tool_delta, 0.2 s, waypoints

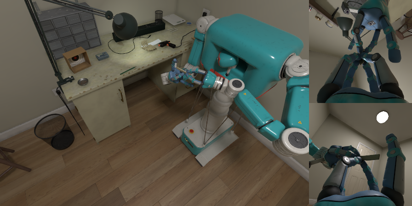R 146 526 629, 31 -72 -62, -74 23 -64, 0, tips 0 -6 121, 76 0 121, 0 7 123, -76 0 122. L 168 515 613, -90 -4 43, 1 99 10, 4, tips 0 9 123, 5 0 122, 0 -8 123, -7 0 124. Camera 1540, 0 77 64, 100 -1 0

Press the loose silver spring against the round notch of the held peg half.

R500501500496501499500t500504498i500500500m500489493r499500499 L500500500500500500496t502481487i483500488m505525482r516504490
